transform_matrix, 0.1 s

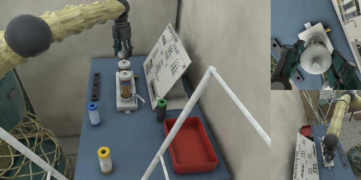R 701 251 179, 1 0 -100, 83 -56 1, 56. Camera 870 -714 721, -9 77 -63, 100 9 -3
matrix: 0.560 0.828 0.006 0.701 0.828 -0.560 -0.003 0.251 0.001 0.007 -1.000 0.179; gripper: 0.056

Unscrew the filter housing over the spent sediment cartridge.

matrix: 0.123 0.992 -0.002 0.701 0.992 -0.123 0.009 0.251 0.009 -0.003 -1.000 0.180; gripper: 0.043
